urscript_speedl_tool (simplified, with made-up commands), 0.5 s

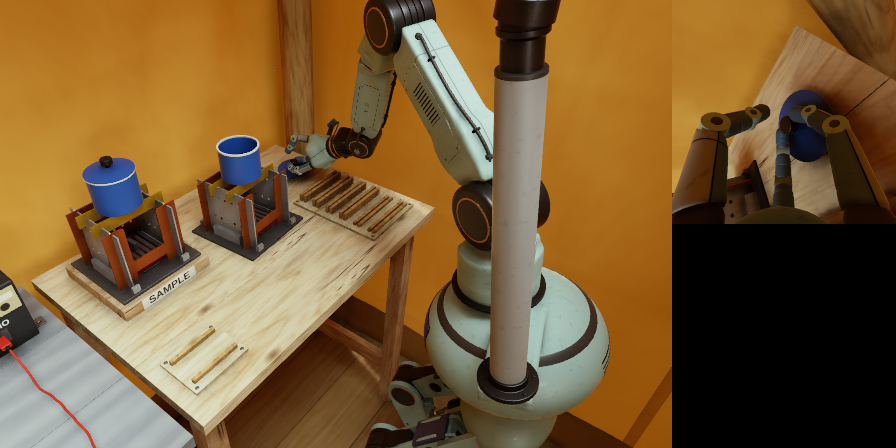R -114 691 1203, -72 50 47, 42 86 -27, 25, tips 0 -27 146, 15 7 147, -17 8 148. Base. Camera 730, 0 60 80, 100 0 0

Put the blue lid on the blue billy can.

speedl(in_tool([-0.074, -0.157, -0.110, 0.00, 0.00, 0.00]), a=5)
rq_move(237)
set_thumb([0.000, 0.000, 0.000])
set_index([0.000, 0.000, 0.000])
set_middle([0.000, 0.000, 0.000])
set_base([0.000, 0.000, 0.000])
